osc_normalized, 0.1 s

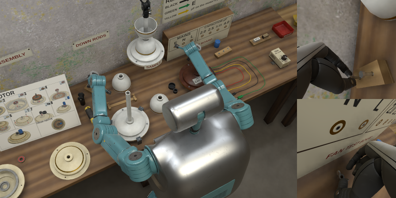R 658 -411 862, 13 5 -99, 39 -92 0, 13, tips 17 27 106, 17 67 108, 6 44 74. L 724 223 903, 25 43 -87, -86 50 0, 0, tips 15 -37 124, 16 -58 125, 6 -44 70. Base. Camera -373 444 2452, 47 -26 -84, -46 -89 1

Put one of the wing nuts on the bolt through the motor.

[0.000, 0.000, 0.000, 0.000, 0.000, 0.000, 0.74, 0.000, 0.000, 0.000, 0.000, 0.000, 0.000, 0.000, 0.000, 0.000, -0.001, 0.000, 0.035, 0.000, 0.000, 0.000, 1.00, 0.000, 0.000, 0.000, 0.000, 0.000, 0.000, 0.000, 0.000, -0.006, 0.000, 0.000, 0.000]
